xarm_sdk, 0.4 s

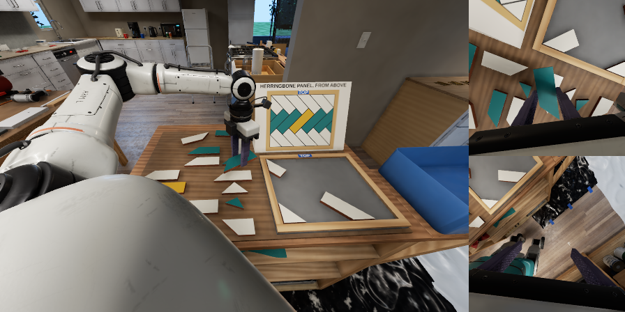R 299 -222 308, 0 0 -100, 0 -100 0, 128. L 441 356 96, 0 1 -100, -21 -98 -1, 47. Base. Head 46 42. Camera 128 60 494, 52 53 -67, 72 -70 0
right.set_servo_cartesian([299.1, -222.2, 308.3, 180.0, -0.1, 0.0])
right.set_gripper_position(850)
left.set_servo_cartesian([441.1, 355.6, 96.3, -179.7, 0.3, -12.1])
left.set_gripper_position(315)
base.move(0.0, 0.0, 0.0)
head.move(45.8, 42.0)

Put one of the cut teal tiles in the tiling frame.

right.set_servo_cartesian([299.1, -222.4, 308.1, 180.0, 0.0, 0.0])
left.set_servo_cartesian([488.8, 247.5, 86.1, -180.0, -0.1, -1.4])
left.set_gripper_position(248)
